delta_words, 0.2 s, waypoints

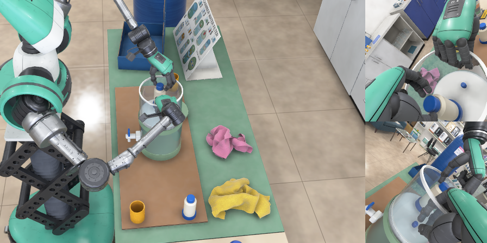R -17 1255 1222, -4 96 28, -24 -28 93, 0, tips 15 39 124, 24 54 124, 3 50 125, -12 51 121, -27 62 109. L -19 1211 1343, -1 100 0, -91 -1 40, 34, tips 14 -22 124, 24 -71 125, 7 -71 125, -10 -40 66, -21 -39 60. Base. Camera 1536, 4 72 69, 100 -5 0

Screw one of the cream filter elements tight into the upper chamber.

R up 1 away 1 tipaway 0t497534482i496482491m501491495r501494497l500500500 L right 1 tipaway 1 ccw 21 close 2t502498500m500500500r500500500l501500499 B500500500
